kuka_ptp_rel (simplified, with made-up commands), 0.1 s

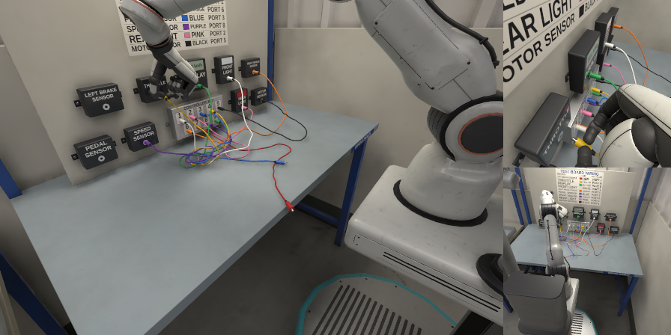R joints -22 41 61 -58 83 108, 818 167 206, 44 20 -88, 2 -98 -22, 0, tips 26 51 155, 26 77 157, 9 64 88, -15 61 79, -32 59 72. Torso joints 487. Base. Camera 86 584 422, 57 -64 -52, -76 -65 -2

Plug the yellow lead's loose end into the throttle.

PTP_REL {A1 0.32, A2 0.99, A3 -1.99, A4 0.35, A5 1.43, A6 -2.86}
